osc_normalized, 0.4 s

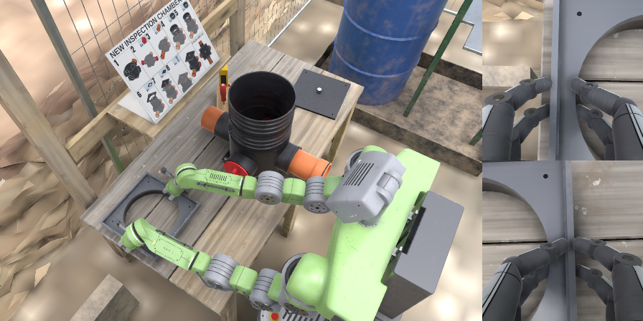R 755 15 44, 47 0 -88, 0 -100 0, 3, tips 19 1 143, 18 19 146, -18 19 146, -18 -21 147. L 754 278 42, 47 0 -88, 0 -100 0, 17, tips 18 15 146, 18 -18 145, -18 -18 146, -18 21 146. Base. Camera 75 525 1474, 30 -47 -83, -84 -54 0

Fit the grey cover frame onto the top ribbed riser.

[0.001, 0.000, 0.014, -0.001, 0.003, -0.004, 1.00, -0.004, 0.075, -0.068, 0.000, -0.125, -0.139, 0.000, -0.125, -0.137, 0.000, 0.125, -0.153, -0.004, 0.000, 0.008, 0.000, 0.000, 0.000, 0.96, 0.000, 0.000, 0.000, 0.000, 0.000, 0.000, 0.000, 0.000, 0.000, 0.000, 0.000, 0.000, 0.000, 0.000, 0.000]
